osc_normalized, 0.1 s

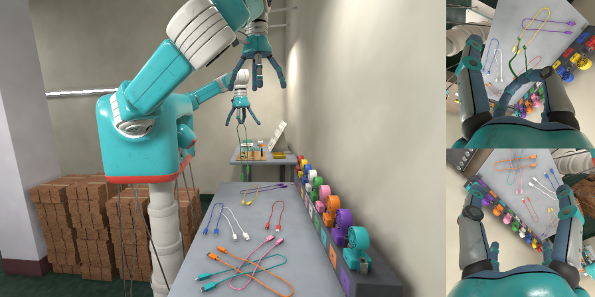R 383 -229 510, 0 0 -100, 0 100 0, 126, tips 0 -73 123, 72 0 123, 0 72 123, -72 0 123. L 350 189 368, 0 -1 -100, 36 93 -1, 0, tips 0 3 111, 75 0 122, 0 -6 111, -83 0 119. Base. Camera 318 -886 465, -6 98 -19, 100 5 -5

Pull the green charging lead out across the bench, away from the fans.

[0.000, 0.000, 0.000, 0.000, 0.000, 0.000, -1.00, 0.000, 0.000, 0.000, 0.000, 0.000, 0.000, 0.000, 0.000, 0.000, 0.000, 0.000, 0.000, 0.018, -0.063, -0.018, -0.001, 0.001, 0.055, 1.00, 0.000, 0.000, 0.000, 0.000, 0.000, 0.000, 0.000, 0.000, 0.000, 0.000, 0.000, 0.000, 0.000, 0.000, 0.000]
